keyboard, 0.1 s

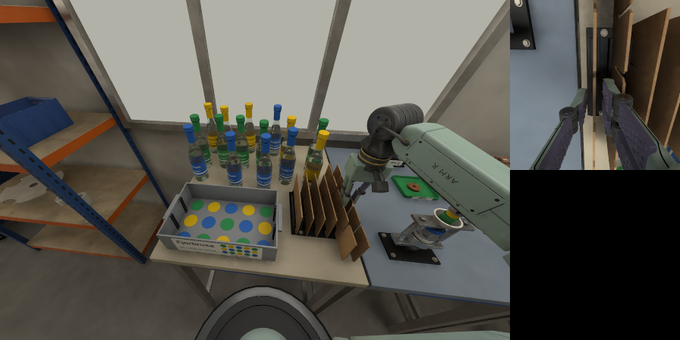R 285 407 325, 0 100 0, -99 0 11, 18. Base. Head 6 42. Camera 506, 0 67 74, 100 0 0

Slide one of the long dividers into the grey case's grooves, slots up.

> f1
